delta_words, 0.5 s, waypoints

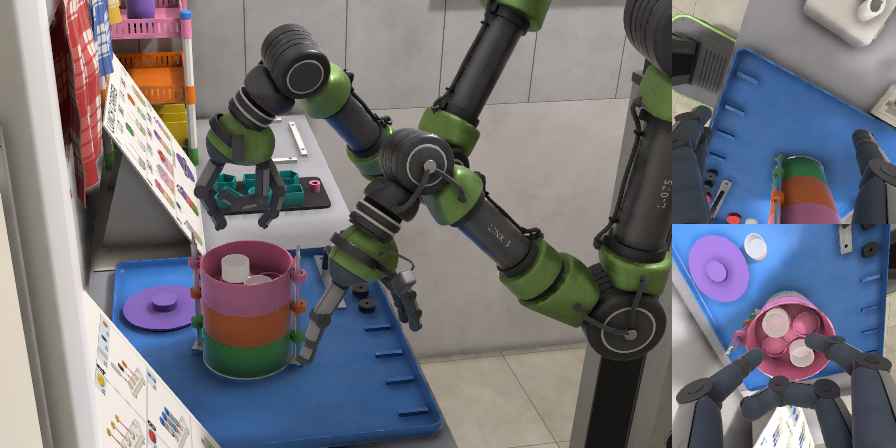R -120 545 1088, -1 100 -5, 100 1 0, 16, tips 0 -29 145, 12 29 147, -12 -22 98. L 43 626 929, 0 100 0, -84 0 -54, 126, tips 0 79 143, 12 -78 144, -12 -79 144. Base. Camera 761, 1 45 89, 100 -2 0

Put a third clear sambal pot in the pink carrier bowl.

R left 44 down 75 away 100 tipnear 4 cw 41 tipleft 1 open 1t500499500i500500499m500500500 L right 0t500500500i500499500m500500500 B500500500
